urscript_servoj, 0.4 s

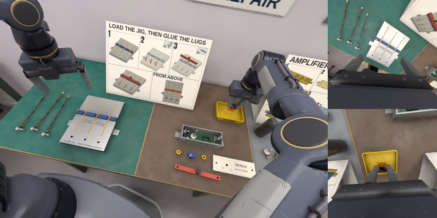R joints 13 63 23 43 -41 79 -6, 660 -278 73, 0 0 -100, -22 97 0, 27. L joints -23 3 -22 113 -21 65 49, 361 260 203, 0 0 -100, 62 -78 0, 110. Torso joints 536. Base. Camera 178 -111 575, 54 16 -83, 40 -91 8
servoj([0.2221, 1.0999, 0.3974, 0.7447, -0.7197, 1.3763, -0.1002]) # right
rq_move(193) # right
servoj([-0.4078, 0.0576, -0.3885, 1.9782, -0.3623, 1.1377, 0.8467]) # left
rq_move(0) # left
set_torso([0.536])
set_base([0.000, 0.000, 0.0000])

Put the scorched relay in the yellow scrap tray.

servoj([0.2325, 1.1230, 0.3882, 0.7610, -0.7226, 1.3361, -0.0940]) # right
rq_move(255) # right
servoj([-0.4074, 0.0583, -0.3887, 1.9773, -0.3620, 1.1377, 0.8462]) # left
set_base([0.000, 0.000, 0.0001])
